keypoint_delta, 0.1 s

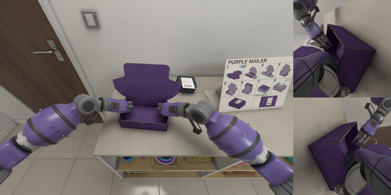R 110 470 361, 6 73 68, -100 3 6, 24, tips 15 27 124, 21 66 125, 4 66 125, -12 67 121. L -125 470 380, 6 73 68, -99 -3 11, 22, tips 16 -28 124, 21 -65 125, 4 -66 125, -12 -66 121. Base. Head 0 46. Camera 523, 0 72 70, 100 0 0

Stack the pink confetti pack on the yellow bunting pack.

R501458510502517480493517479t500500500i500500500m500500499r500499500 L502458510493517481502517479t500501500i500499500m500500500r500500500 B500500500 E500500
